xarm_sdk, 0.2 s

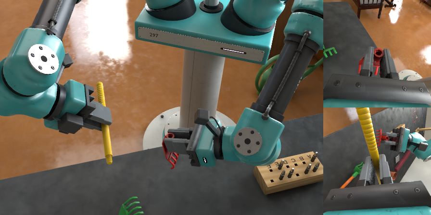R 745 -69 997, -44 61 -67, -25 63 74, 13. L 680 65 901, 0 -95 -30, -100 0 1, 17. Camera 1173 196 1544, -66 -21 -72, -31 95 1
right.set_servo_cartesian([744.9, -68.8, 997.4, 132.1, -6.8, -150.4])
right.set_gripper_position(115)
left.set_servo_cartesian([679.8, 65.4, 901.3, 178.6, -72.6, -88.5])
left.set_gripper_position(153)

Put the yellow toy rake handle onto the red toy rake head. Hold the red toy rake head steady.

right.set_servo_cartesian([735.3, -59.0, 1005.7, 128.6, -12.9, -156.3])
right.set_gripper_position(1)
left.set_servo_cartesian([679.9, 65.4, 901.3, 178.5, -72.6, -88.4])
left.set_gripper_position(0)
